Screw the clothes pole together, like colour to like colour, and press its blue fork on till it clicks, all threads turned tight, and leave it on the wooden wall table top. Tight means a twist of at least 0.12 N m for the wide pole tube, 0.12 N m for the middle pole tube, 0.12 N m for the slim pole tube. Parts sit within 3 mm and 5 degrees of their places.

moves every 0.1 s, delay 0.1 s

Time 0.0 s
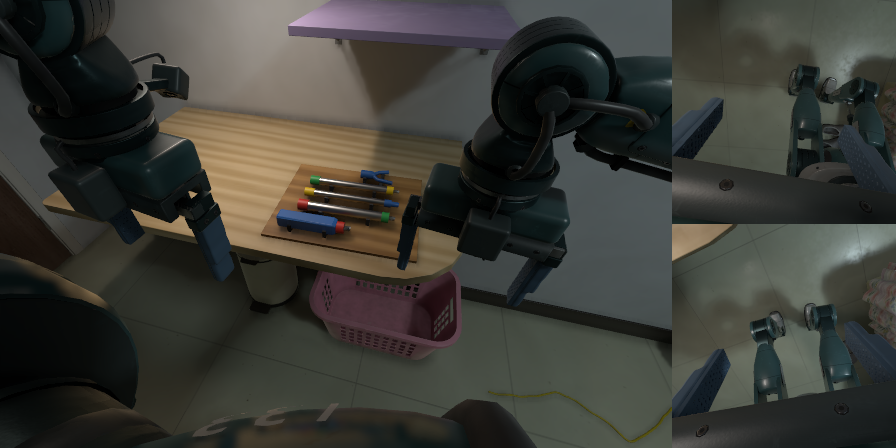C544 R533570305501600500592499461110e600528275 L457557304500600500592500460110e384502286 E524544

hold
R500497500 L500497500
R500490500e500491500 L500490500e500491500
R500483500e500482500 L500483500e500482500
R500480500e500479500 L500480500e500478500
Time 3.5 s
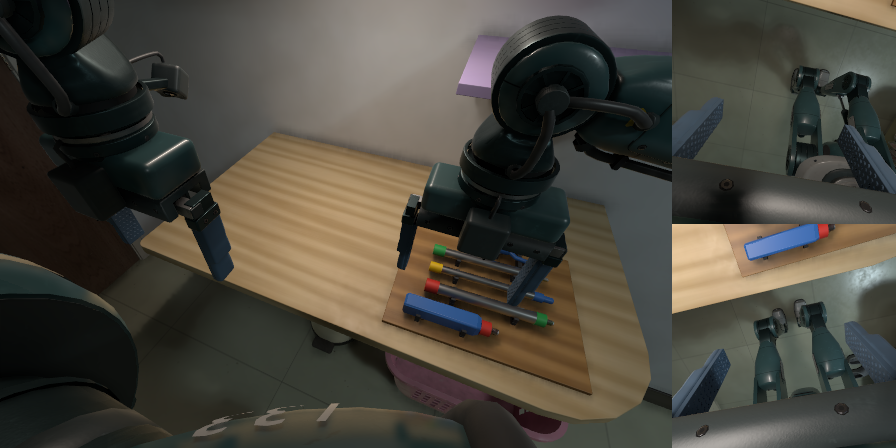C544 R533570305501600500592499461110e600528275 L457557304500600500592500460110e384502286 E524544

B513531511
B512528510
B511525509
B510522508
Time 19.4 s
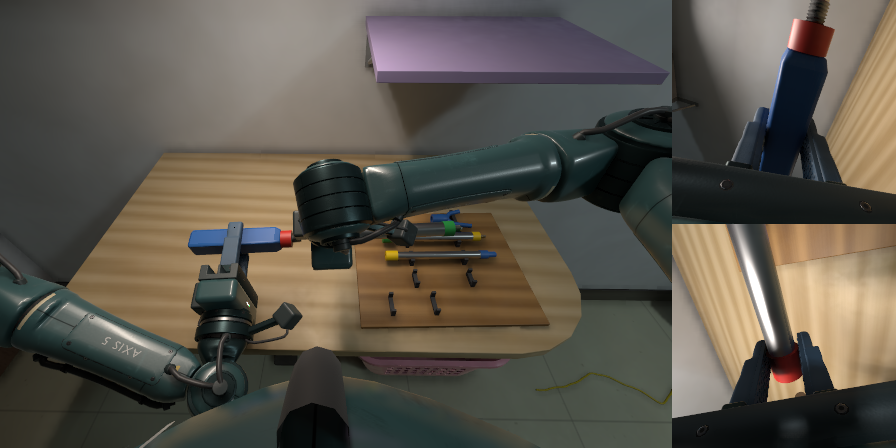C546 R495588334497582557505557418026e571541317 L461584334494483598499599517029e398561294 E497546

R496499500
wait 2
R499500499
R498501497
R497501496
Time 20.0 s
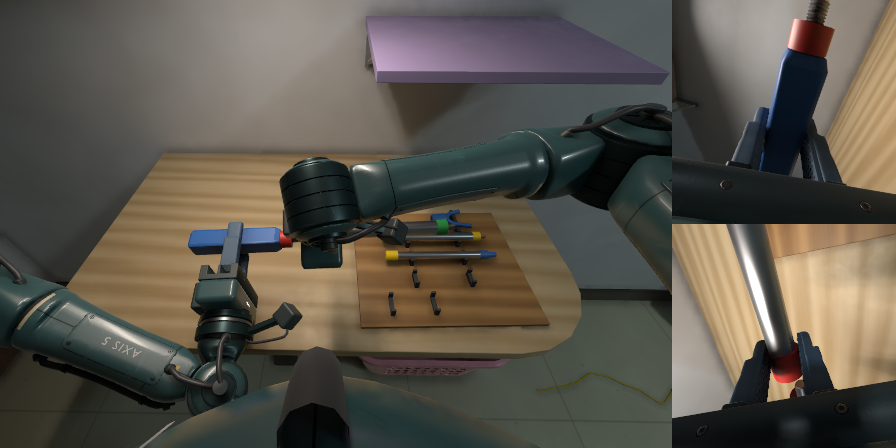C546 R493587334497582557505557418026e568540317 L461584334494483598499599517029e398561294 E497546

R496501496500501500500
R495501497
R495501497
R495501497
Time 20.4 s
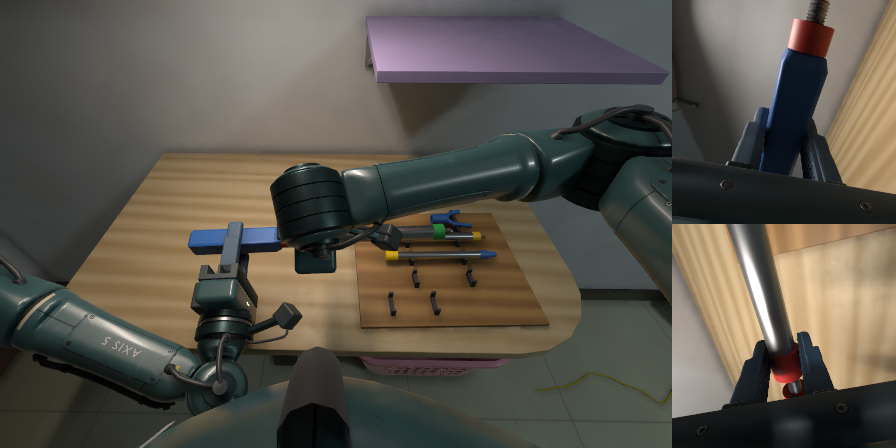C546 R491588333497582557504557418026e566541318 L461584334494483598499599517029e398561294 E497546

R495500498
R495500500
R495499500
R495499500
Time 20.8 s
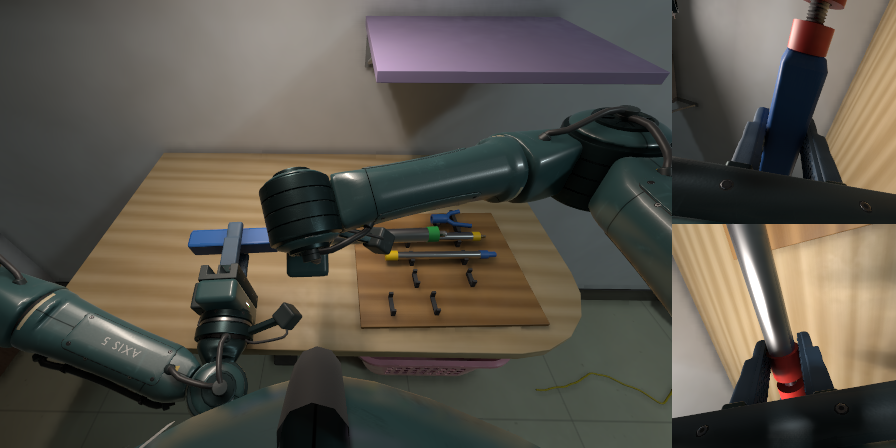C546 R489588332497582557504557418026e563541318 L461584334494483598499599517029e398561294 E497546

R496500500
R497500499500500500500 L501500500
hold
hold
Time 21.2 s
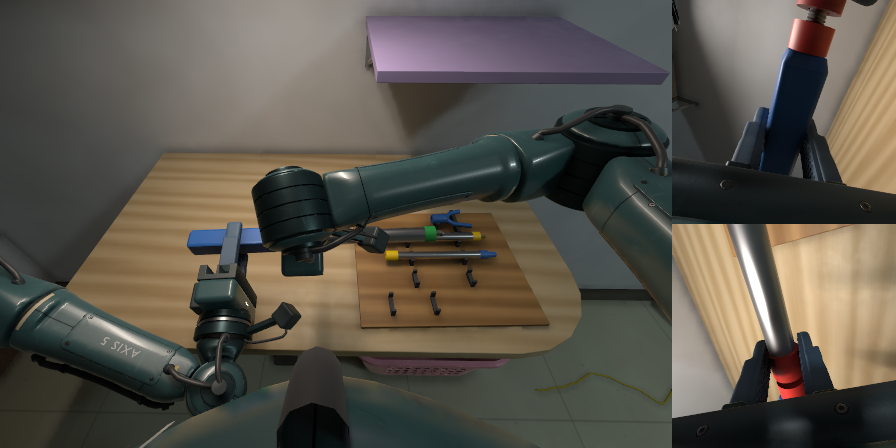C546 R488588332498582557504557418026e562541318 L461584334494483598499598517029e398561293 E497546

R498500499495500500500
R498500498489500500500
R498500498484500500500
R498501497480500499500
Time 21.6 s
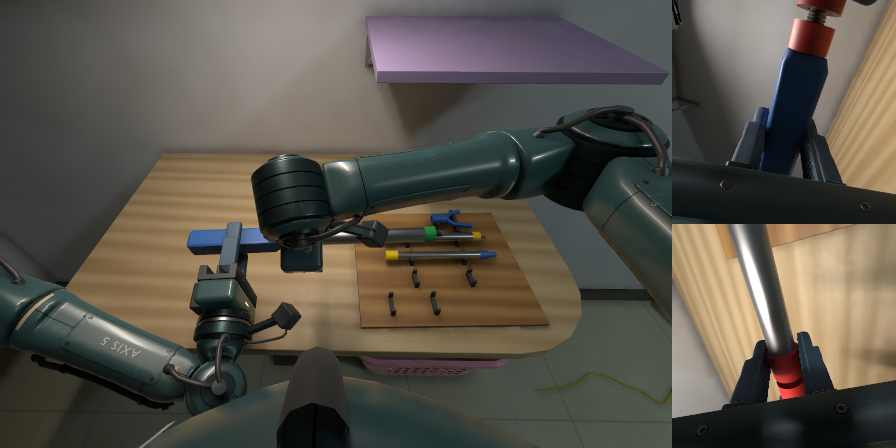C546 R488588332498586551504551414026e562541318 L461584334494483598499599517029e398561293 E497546

R498501496475501499500
R498501496472501499500
R498500495469501499500
R499499495467501499500
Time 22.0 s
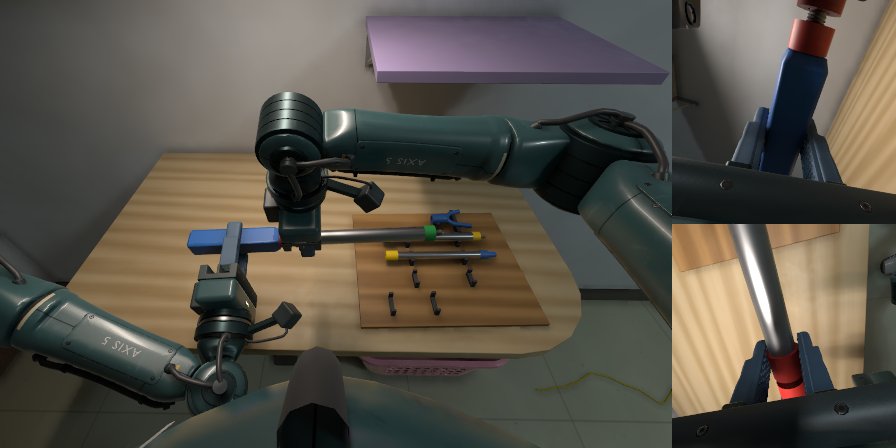C546 R488589331501599517505517402026e562543318 L461584334493483598499599517029e398561293 E497546

R498499495468501499500e484498501
R498499495470501500500e485493501
R498498496474501500500e483491501
R498498497478501500500e484492500
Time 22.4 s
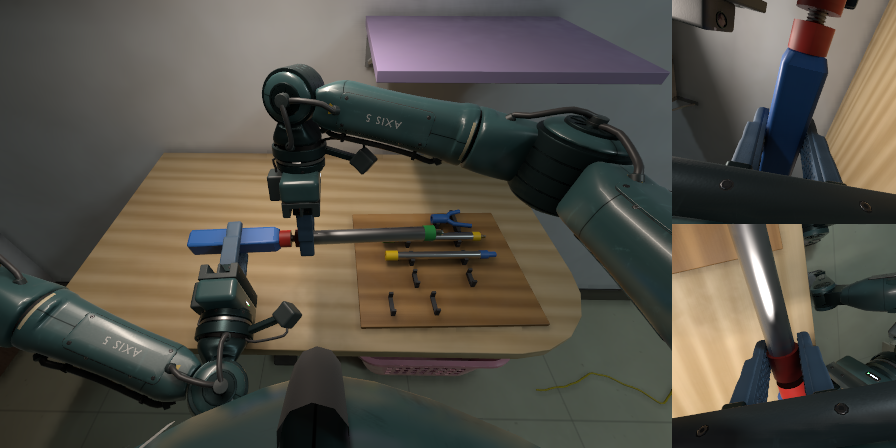C546 R488589328503595469504469405026e556543318 L461584334493483598499599517029e398561294 E497546

R498498498483501499500
R498499499487501500524e487499499
R499499499492501500500
hold
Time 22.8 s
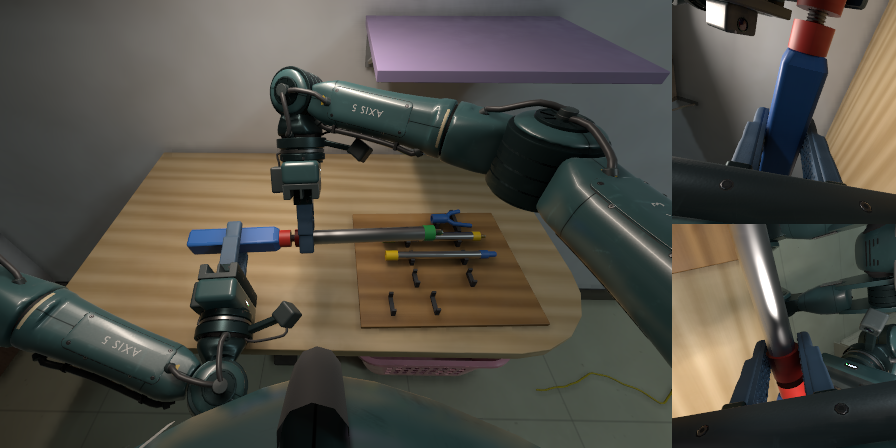C546 R488588327504583445503445417028e549541318 L461584334493483598499599517029e398561293 E497546

R500500500
hold
hold
R500500500501500501500
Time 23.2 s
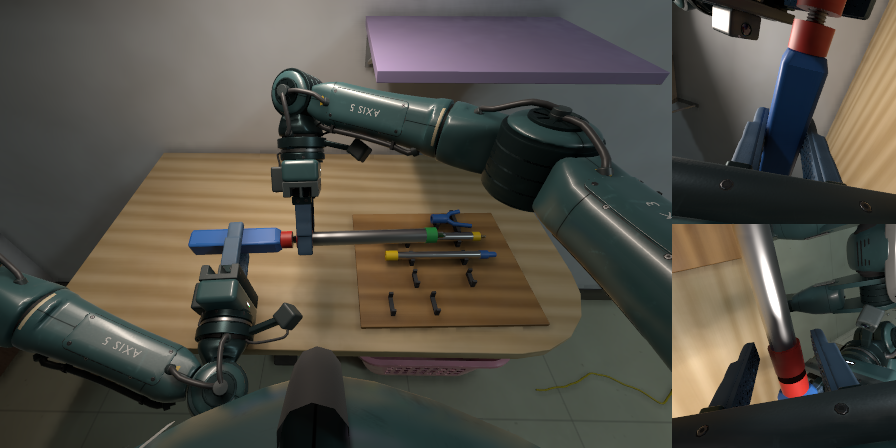C546 R488588327504582443502443418050e548541318 L461584334494483598499599517029e399561294 E497546

R503500501503500503500 L500499500500500499500
R508500501505501506500
R515500502509502511500 L500500500
R521500502514503515500
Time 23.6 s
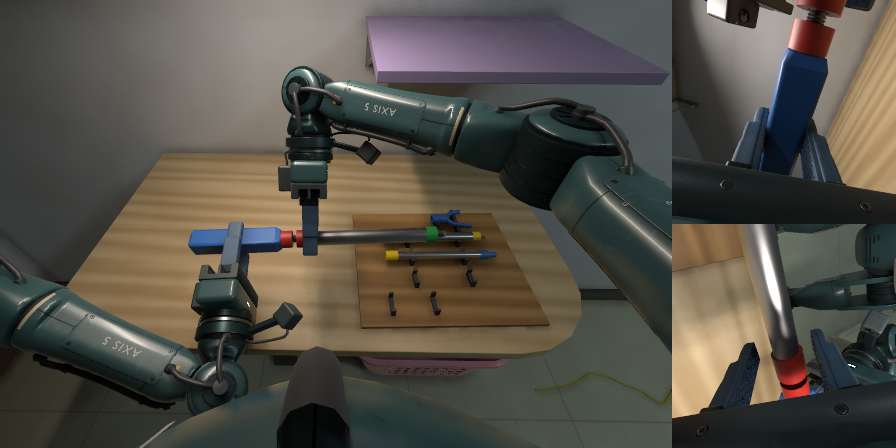C546 R490588328498585448505448415050e553541318 L461584334494483598499599517029e399561294 E497546

R524499503516504516500
R524499503517504517500
R524499503518503517500
R525498503518503516500
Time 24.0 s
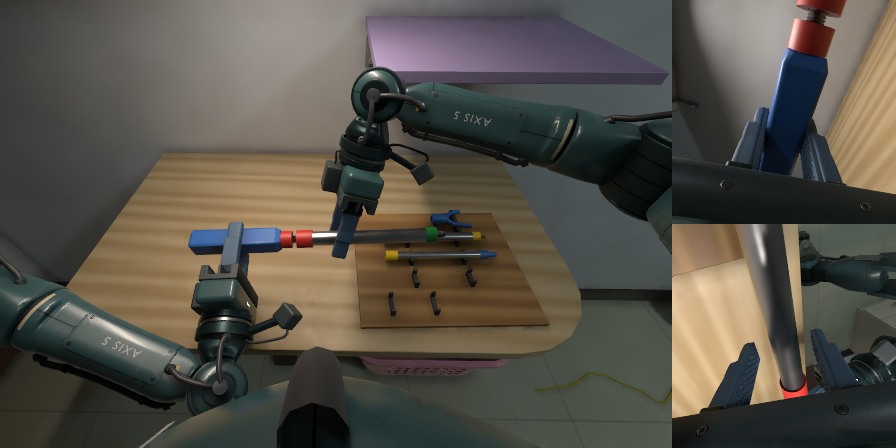C546 R500588329473592471510473404050e579542314 L461584334494483598499599517029e398561294 E497546

R525497503519503516500
R525497503519503516500
R525497503518502515500
R524497503516500516500
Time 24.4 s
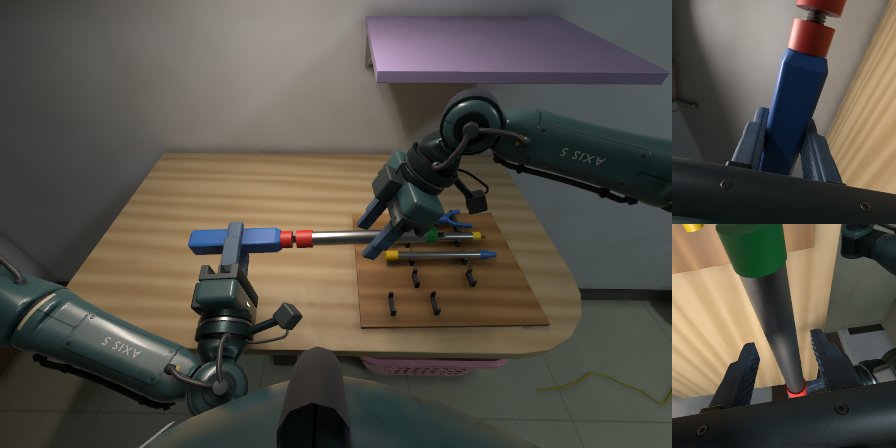C546 R511587331450587499509504400050e603545301 L461584334494483598499599517029e398561294 E497546

R523498502513496518500
R522500502510493520500
R521502502508491521500
R520502503509489522500
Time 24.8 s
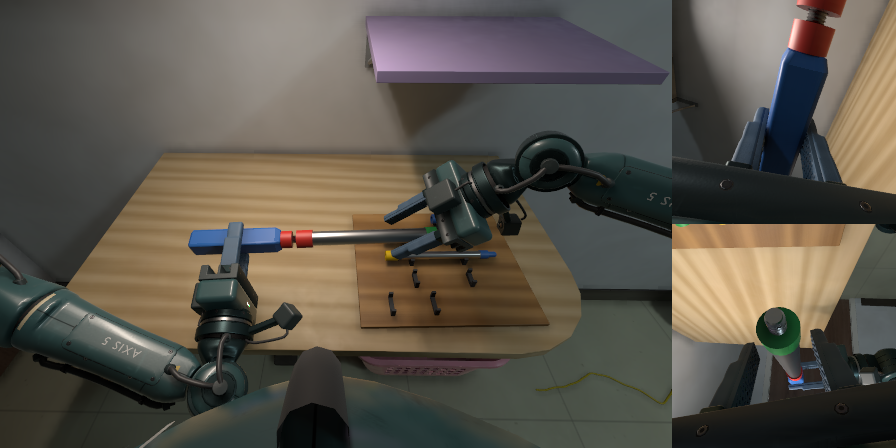C546 R521586332428568509511524404050e619549283 L461584334494483598499599517029e398561294 E497546

R517501502512488522500
R513499501515487522500
R507498500520486522500
R503497500525486523500
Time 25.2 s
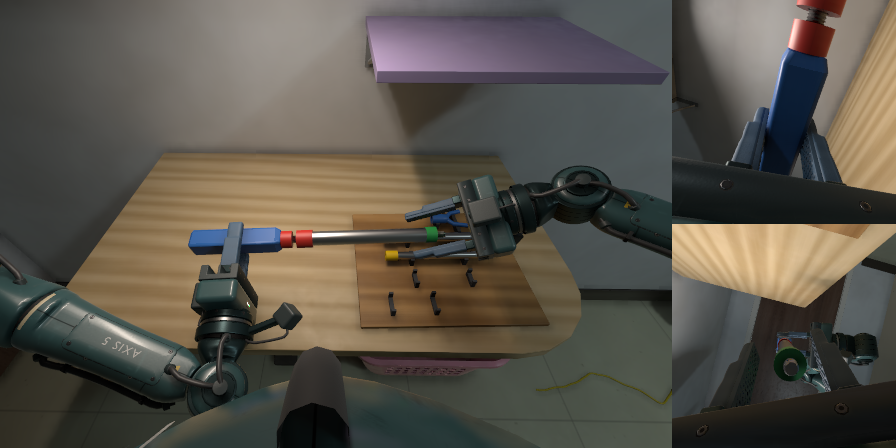C546 R528586332408539503517546413050e624555272 L461584334494483598499599517029e398561294 E497546

R501496499527488523500e492525497
R501496498526491521500e490525498
R501496499520494516500e491521499
R501498499513496511500
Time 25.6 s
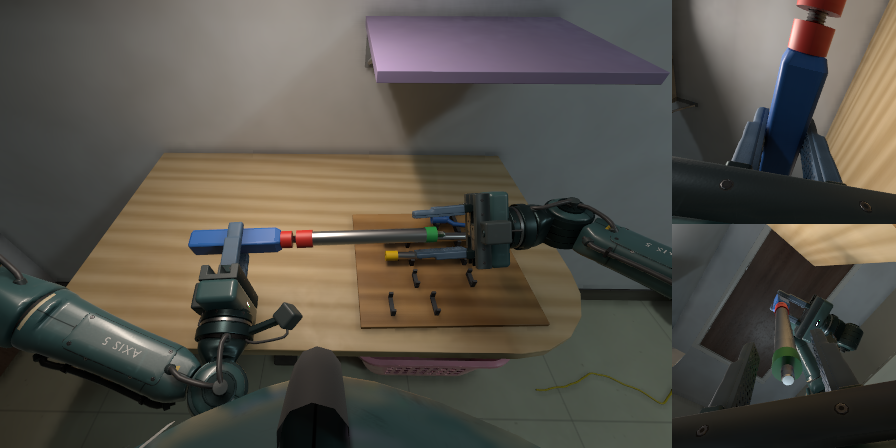C546 R528585332400507497508579439050e621566270 L461584334494483598499599517029e398561294 E497546

R500499500507498505500
hold
R500500499500500500500
hold
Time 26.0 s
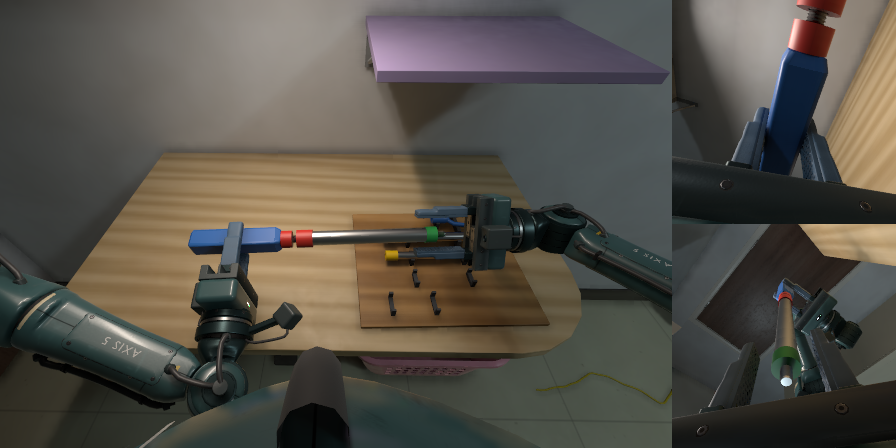C546 R529584332400500495503584446050e619570270 L461584334494483598499599517029e398561294 E497546

R499500499500500500481
R498499498500501499500
R498498496500501499467
R499498497500501499500
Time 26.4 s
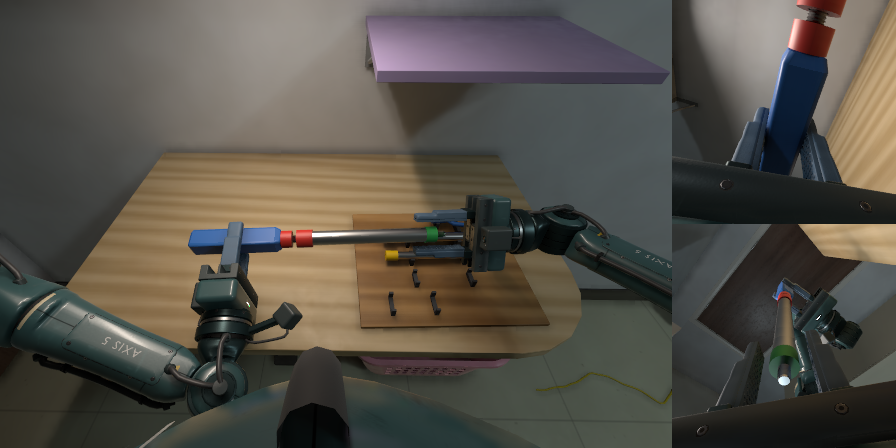C546 R528584331400501495503584446037e619570270 L461584334494483598499599517029e398561294 E497546

hold
hold
R500500500496500500500
R500500500476500499492
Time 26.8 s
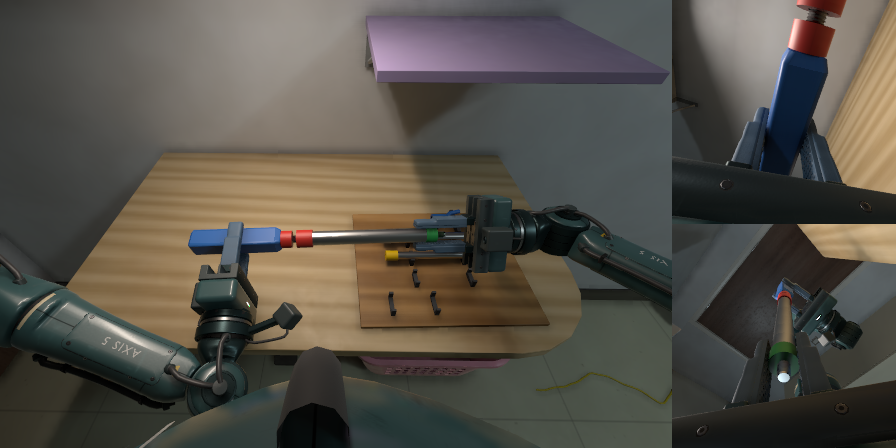C546 R528584331400501496503584446023e620569269 L461584334494483598499599517029e398561294 E497546

R500500500455501498500
R500500500445501498500
R500501500442501499500
R500500500442501499500e503487506
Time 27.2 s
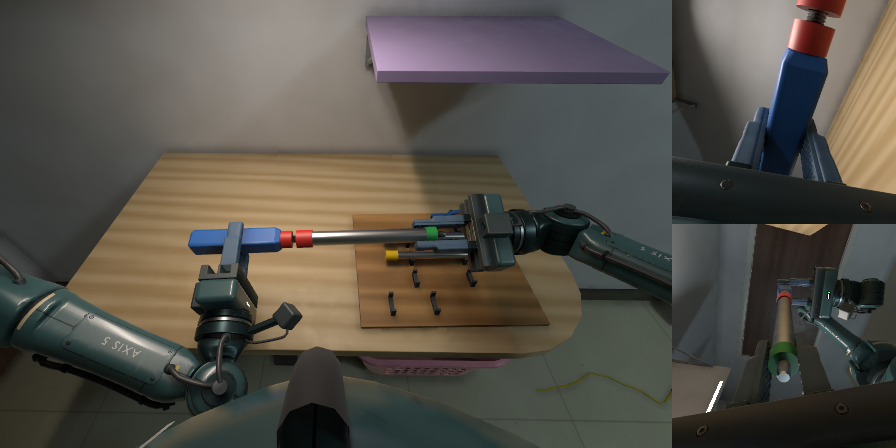C546 R528584331400502496505532405023e621566270 L461584334494483598499599517029e398561294 E497546

R500500500443501498500
R500500500443501498500
R500500500442501498500
R500500500442501498500
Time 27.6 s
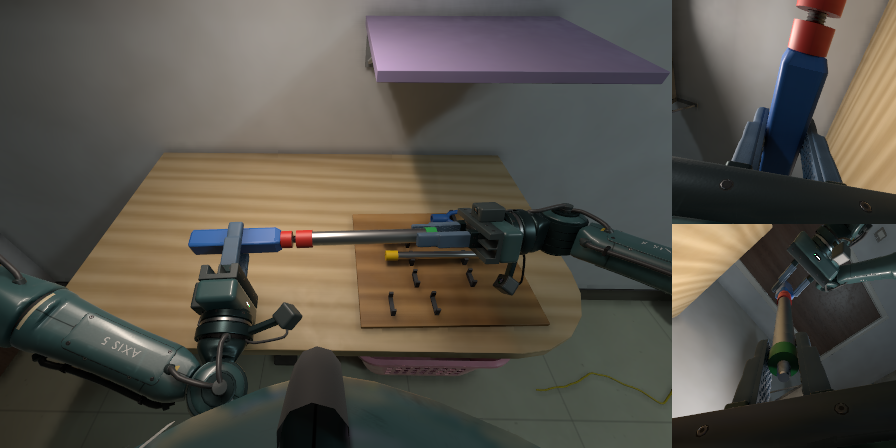C546 R528584330400501496503449414023e622561272 L461584334494483598499599517029e398561294 E497546

R500500500443501498500
R500500500443502498500e501489505
R500500500442502498500
R500500500442501498500
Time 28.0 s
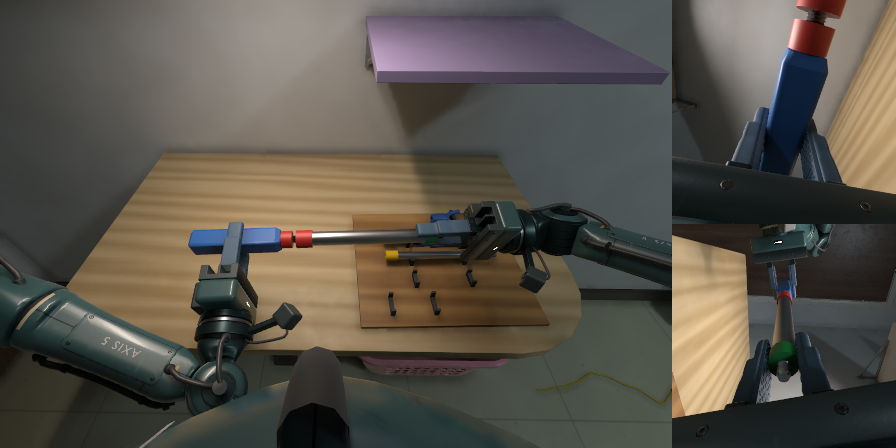C546 R528584331400501496499401484023e622558274 L461584334494483598499599517029e398561294 E497546

R500501500443501498500
R500500500443501498500
R500500500442501498500
R500500500442501498500e500488506
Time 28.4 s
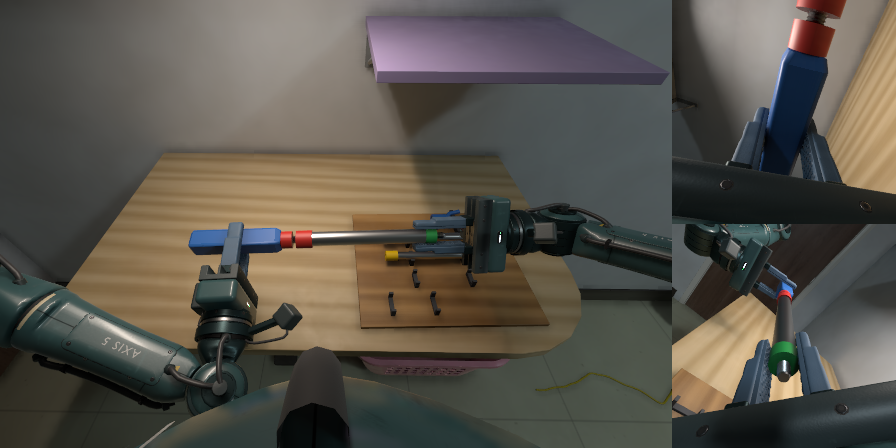C546 R528584331400501496496424565023e622554276 L461584334494483598499599517029e398561294 E497546

R500500500443502498500
R500500500443501498500
R500500500442501498500
R500500500442501498500
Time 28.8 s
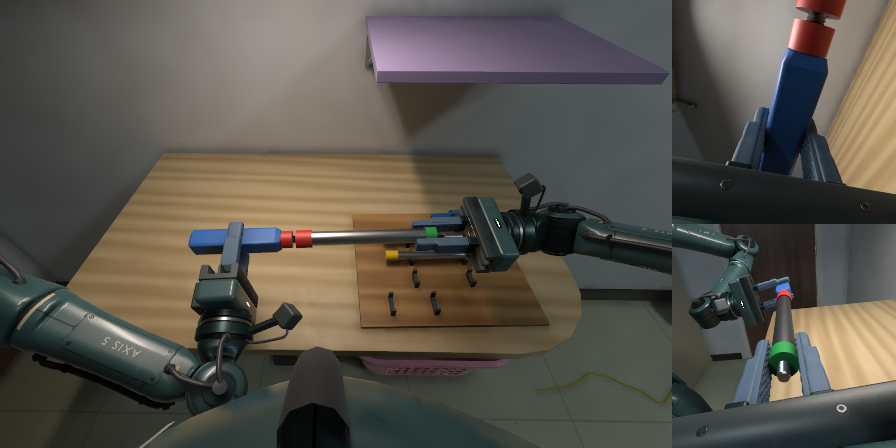C546 R528584331400501496496500600023e622550278 L461584334494483598499599517029e398561294 E497546

R500500500443501498500
R500500500443502498500
R500500500442502498500e499489505
R499501500442502498500
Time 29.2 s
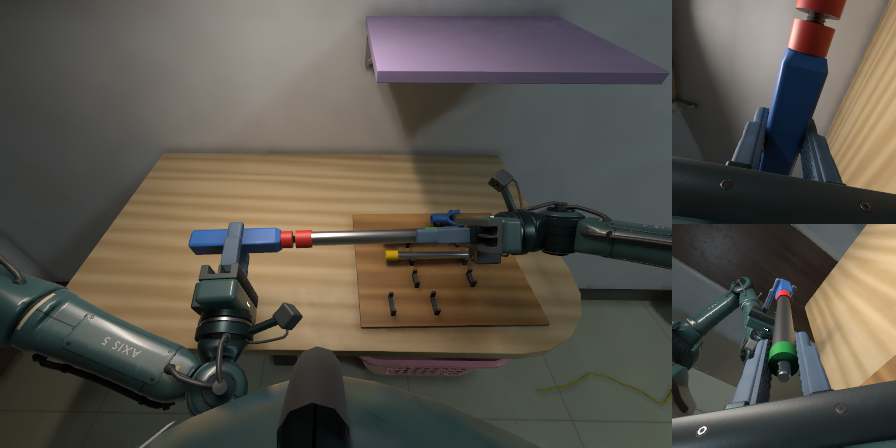C546 R528584330400501496498576565023e622547280 L461584334494483598499599517029e398561294 E497546

R499500500443501498500
R500500500443501498500
R500500500447501498500
R500501500466501498500
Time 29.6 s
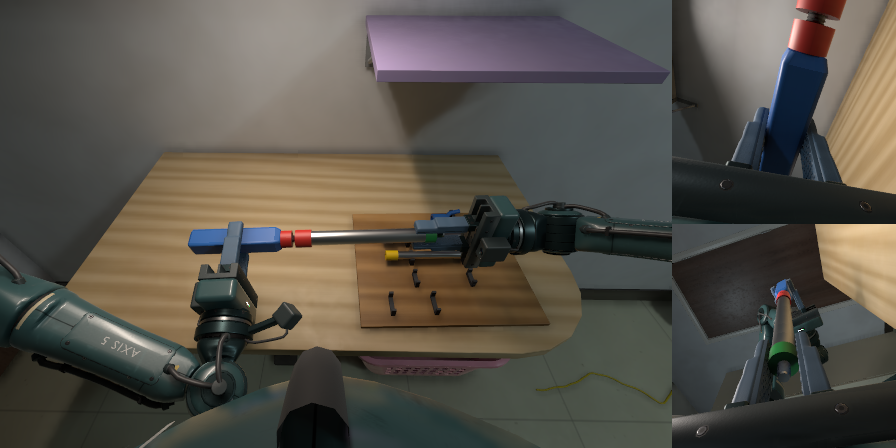C546 R528583330400501496502599485023e621543282 L461583334494483598499599517029e398561294 E497546

hold
hold
hold
R500500500500500499511
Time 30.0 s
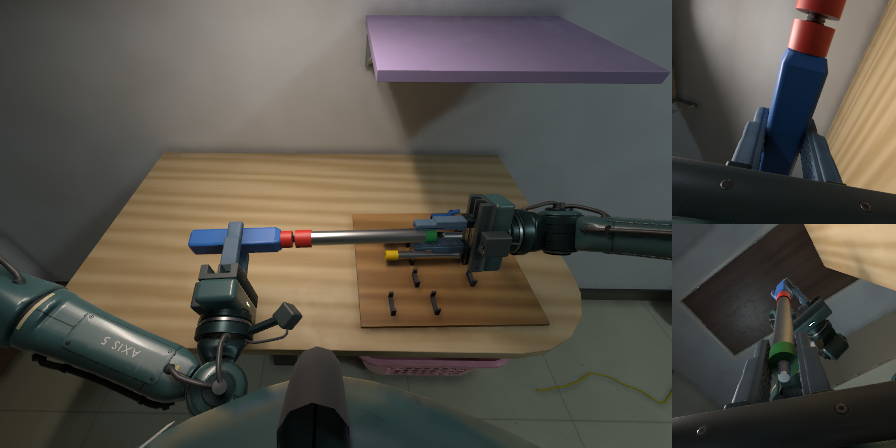C546 R528583331400501496502594466023e621541283 L461583334494483598499599517029e398561294 E497546

hold
hold
R500500500500500500500
R500500500513500501500
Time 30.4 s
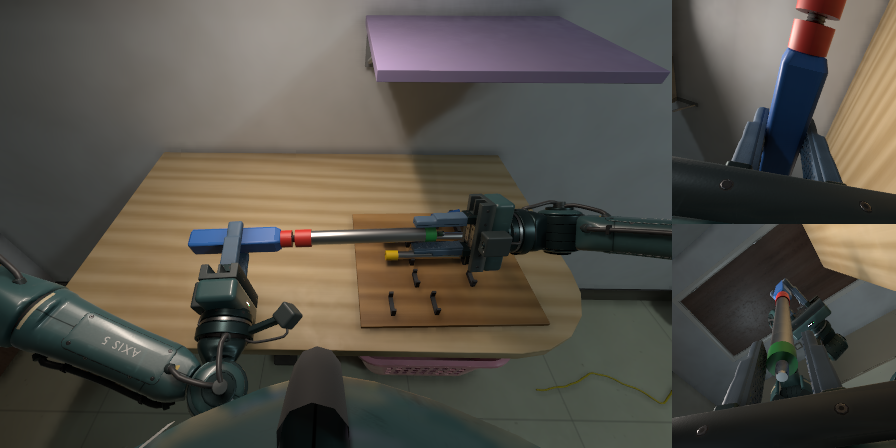C546 R528584331400502496503594466034e621541283 L461583334494483598499599517029e398561294 E497546

R500500500536499501500
R500500500552499501500e501506497
R500500500557499502500
R500500500557499502500
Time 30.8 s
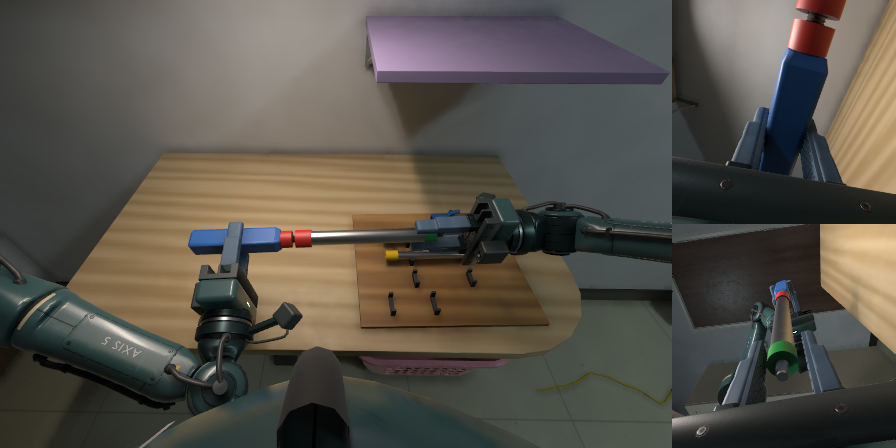C546 R527584331400502496501598521034e621544282 L461584334494483598499599517029e398561294 E497546

R500500500557499502500
R500500500558499501500
R500500500558499501500
R500499500557499502500e501506497
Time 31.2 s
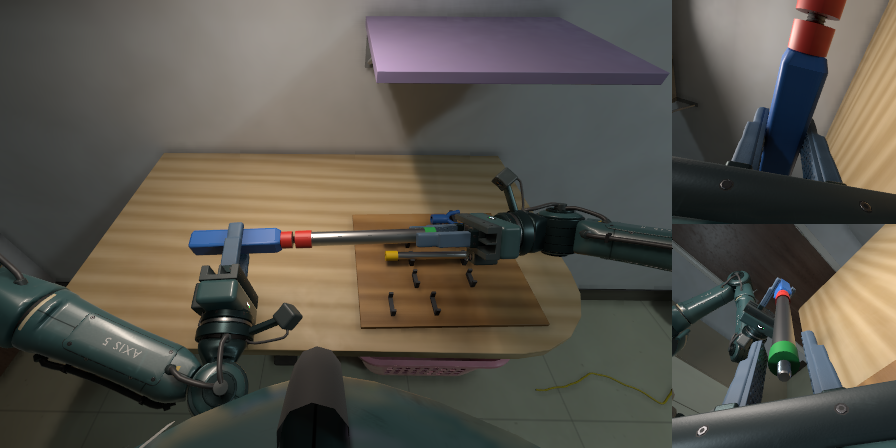C546 R527584331400502496497547588034e622548279 L461584334494483598499599517029e398561294 E497546

R500500500557499502500
R500500500558499501500
R500500500558499501500
R500500500557499502500
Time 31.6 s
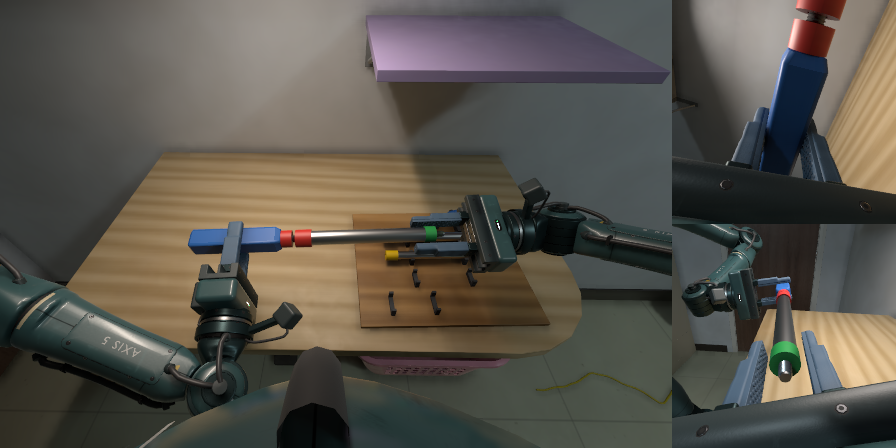C546 R527584331400502496496463593034e622551278 L461583334494483598499599517029e398561294 E497546

R500500500557499502500
R500500500557499502500e500505497
R500500500558499501500
R500500500558499501500
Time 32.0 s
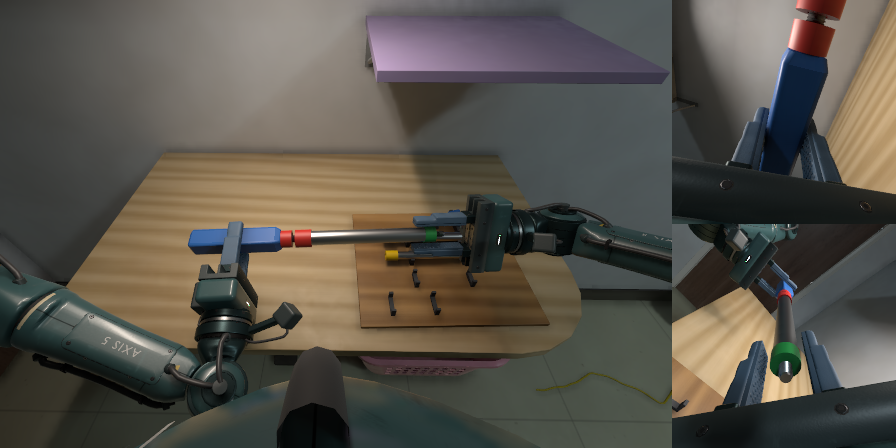C546 R527584331400501496497405532034e622555276 L461584334494483598499599517029e398561294 E497546

R500500499557499502500
R500499500557499502500
R500500500557499502500
R500500500558499501500e499507497
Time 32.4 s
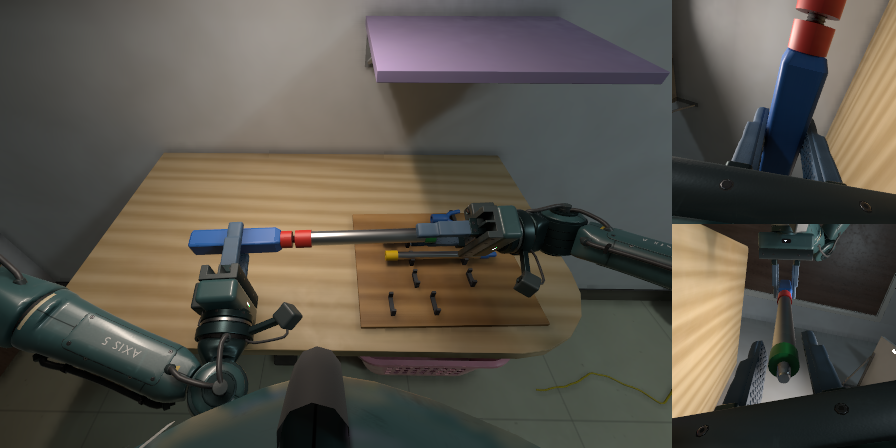C546 R528584331400502496501414449034e622558274 L461584334494483598499599517029e398561294 E497546

R500500500558499501500
R500499500557499502500
R500500500557499502500
R500500500558499501500
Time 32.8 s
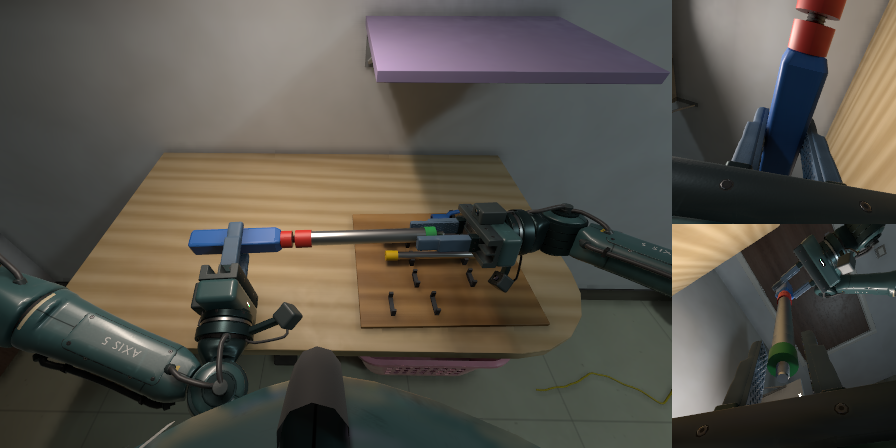C546 R527584330400501496504483401034e622562272 L461584334494483598499599517029e398561294 E497546

R500500500558499501500e498508497
R500500500557499502500
R500500500557499502500
R500500500544499501483
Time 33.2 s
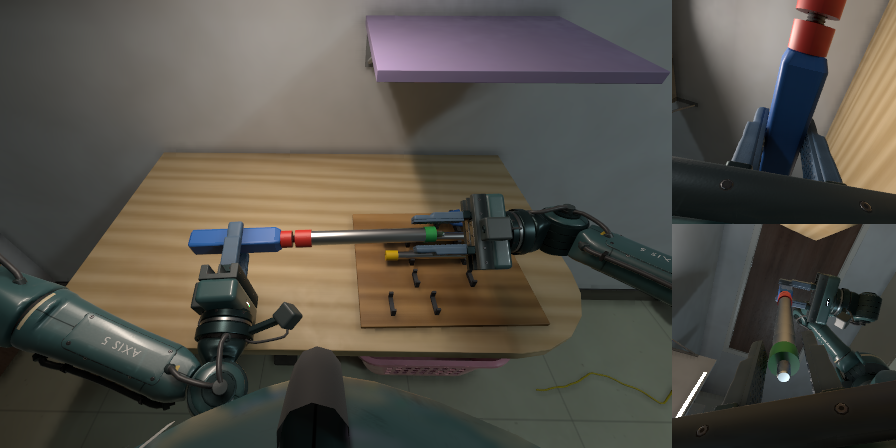C546 R528584331400501496504564424034e621567270 L461584334494483598499599517029e398561294 E497546

R500500500522499500500
R500500500
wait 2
R500500500499500500493
R500500500487500500500
